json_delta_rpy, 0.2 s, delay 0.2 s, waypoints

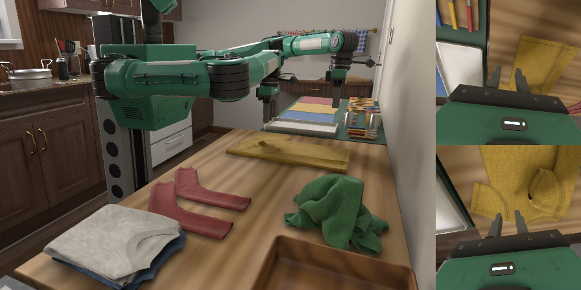R 473 107 93, -1 -1 -100, 0 -100 1, 29. L 696 183 151, -1 -5 -100, 0 -100 5, 32. Base. Camera 775 -951 352, -41 86 -32, 90 43 -1

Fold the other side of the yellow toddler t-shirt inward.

{"right": {"position": {"x": -2.5, "y": 31.2, "z": -10.0}, "rotation": {"roll": 0.5, "pitch": -0.2, "yaw": 0.1}, "grip": 0.28}, "left": {"position": {"x": 14.6, "y": -4.0, "z": 2.8}, "rotation": {"roll": 0.5, "pitch": -0.1, "yaw": 0.1}}, "base": {"forward": -0.3, "left": 0.6, "turn_left": 0.0}}
